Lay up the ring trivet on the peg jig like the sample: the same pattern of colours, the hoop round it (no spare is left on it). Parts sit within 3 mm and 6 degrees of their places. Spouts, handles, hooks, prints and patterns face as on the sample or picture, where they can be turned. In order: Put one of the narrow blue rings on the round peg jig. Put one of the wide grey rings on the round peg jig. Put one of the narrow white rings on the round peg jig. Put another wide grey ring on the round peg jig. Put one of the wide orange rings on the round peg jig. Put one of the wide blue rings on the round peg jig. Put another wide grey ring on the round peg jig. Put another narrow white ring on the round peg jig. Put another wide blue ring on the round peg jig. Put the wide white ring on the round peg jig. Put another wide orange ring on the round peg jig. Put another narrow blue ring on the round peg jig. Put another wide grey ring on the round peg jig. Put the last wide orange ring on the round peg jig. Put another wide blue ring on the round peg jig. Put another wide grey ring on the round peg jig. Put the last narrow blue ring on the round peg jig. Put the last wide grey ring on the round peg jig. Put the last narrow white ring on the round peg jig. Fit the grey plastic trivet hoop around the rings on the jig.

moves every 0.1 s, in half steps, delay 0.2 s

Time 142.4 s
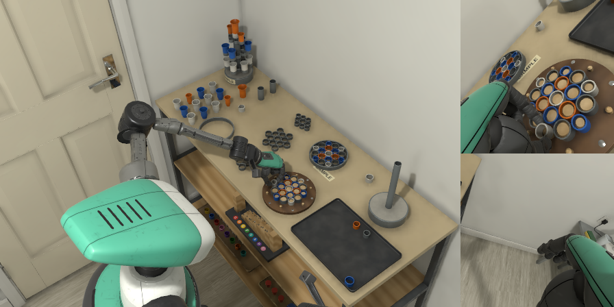C546 R551783379499600500597501524096t515488623i521606624m504606625r487607622l472604602e500771301 L515836548504600502406505467011t515472624i516438625m507455564r490457557l478459552e415750535

L500486500t500509500i499484500m500501507r500500504l500500503
L498478504t500506500i500489500r500502506l500501504
L494472508i500498500m500500506
L491472513m500500504r500500502
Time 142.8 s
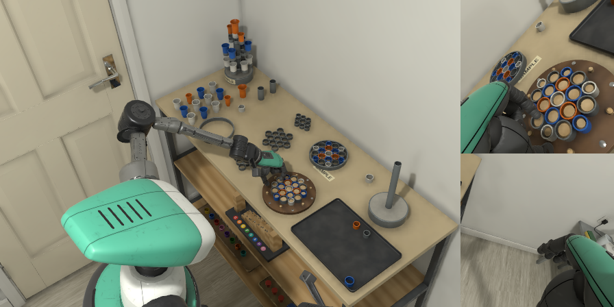C546 R551783380499600500597501524096t515488623i521606624m504606625r487607622l472604602e500771301 L515834548504600502406504467026t515481624i515423626m507456570r490458561l478459555e415748535

L488478516r500500502l501500502
L491488513i500501500r500500502
Lr500501503
Ll500500501
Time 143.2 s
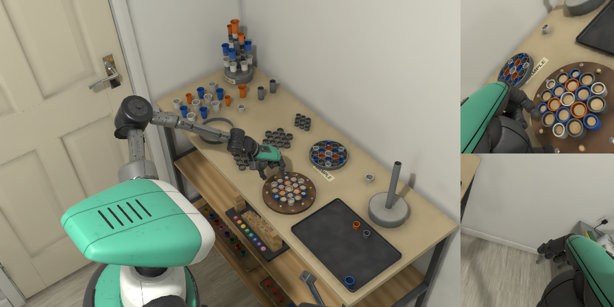C546 R551783379499600500597501524096t515488623i521606624m504606625r487607622l472604602e500771301 L513830551504600502406505467026t515481624i515425626m507456574r490459564l478460558e414743533

hold
Ll500501501
hold
Li500499500m500500501
Lt500507501i501491501m499499510
Lt500518501i502481501m498487534
Lt500526499i507475499m499459547
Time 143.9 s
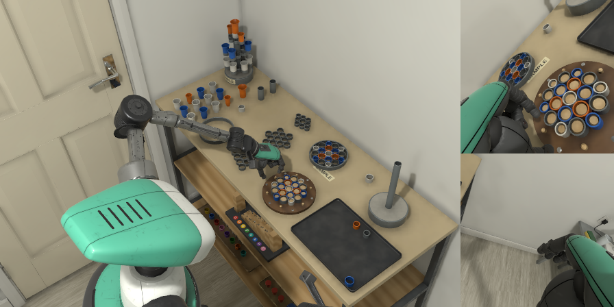C546 R551783380499600500597501524096t515488623i521606624m504606625r487607622l472604602e500771301 L513830551504600502406504467026t515481624i515425626m507456575r490460566l478461559e414743533

Lt501524497i505482498m499442537
Li506488498m502456516
Lm502475502
Lt500502500m501490500
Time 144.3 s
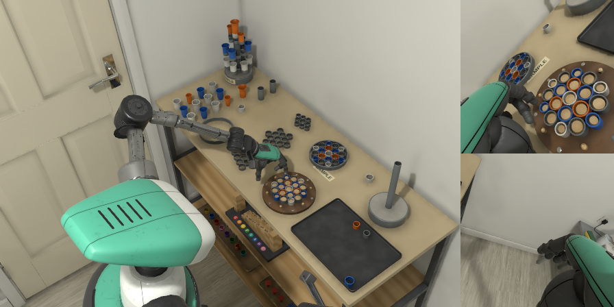C546 R551783380499600500597501524096t515488623i521606624m504606625r487607622l472604602e500771301 L513830551504600502406504467090t515509624i521398625m505410625r490460566l478461559e414743533

hold
hold
L497498501t500496501i500501500
L494490504t500489502i500506501m500506500
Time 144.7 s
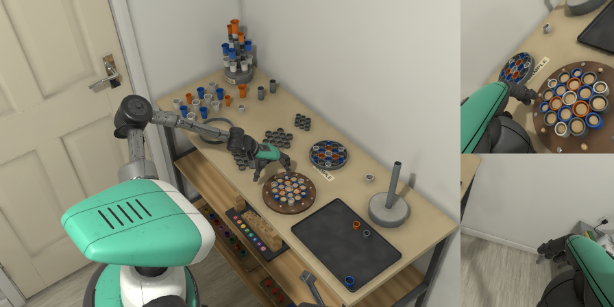C546 R551783380499600500597501524096t515488623i521606624m504606625r487607622l472604602e500771301 L513830551504600502406504467096t515513623i524394624m506394626r490460566l478461559e414743533

L488484510t500488501i500511501m500512500
L479484521500496500500t500487500i500514500
L468488533500490500500t500490500i500512500m500511500
L453494546499484502500t500489500i500511500m500511500
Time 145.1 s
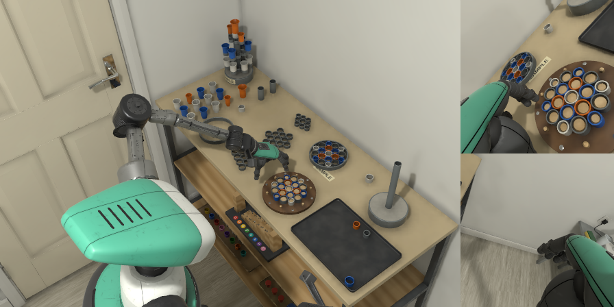C546 R551783380499600500597501524096t515488623i521606624m504606625r487607622l472604602e500771301 L511828552504600502406504467083t515501625i523404626m506402626r490460566l478461559e413739532

L441498556499482502500t500486500i500513500m500512500
L436502562500480500500t500487500i500512500m500512500
L436504562500480500500t500489500i500512500m500512500
L438504563500480500500t500491500i500511500m500512500
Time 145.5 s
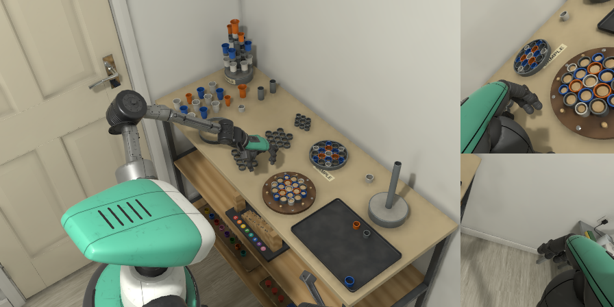C546 R551783380499600500597501524096t515488623i521606624m504606625r487607622l472604602e500771301 L501827562503600502410504456053t515486625i523420625m506416626r490460566l478461559e410733529

L437504560500480500500t500493500i500505500
L437504560500480500500t500497500i500504500m500506500
L437504560499480502500m500502500
L438504563499480502500t500493498i500505499m500505498r500500498l501500499
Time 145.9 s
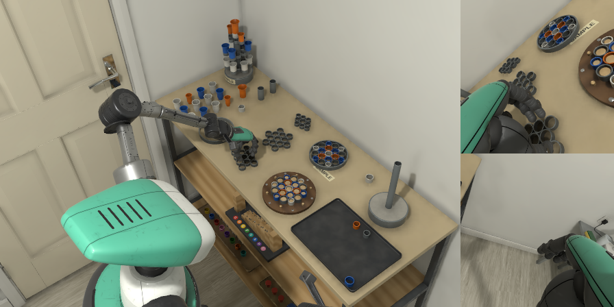C546 R551783380499600500597501524096t515488623i521606624m504606625r487607622l472604602e500771301 L488828575503600503417504444030t515475625i523431625m506430626r490460566l478461559e407731527

L439504561500480500500t500499500i500501500m500501500r500500499l501500501
L439506561500480500500i500499500
L439506561500480500500r500500501l500500501
L436506562499480502500
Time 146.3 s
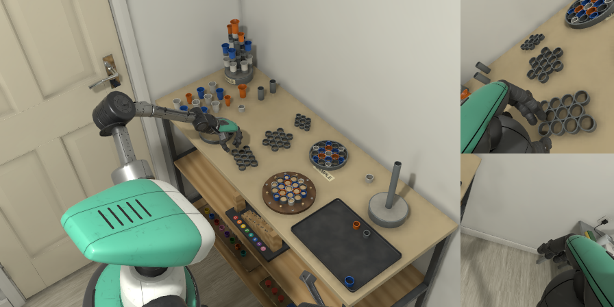C546 R551783380499600500597501524096t515488623i521606624m504606625r487607622l472604602e500771301 L475828588503600503426504432024t515472624i523434625m506433625r490460565l479461559e402734526

L436508562499480502500
L440518559500480500500
L446526556502480501500
L457528541502480501500
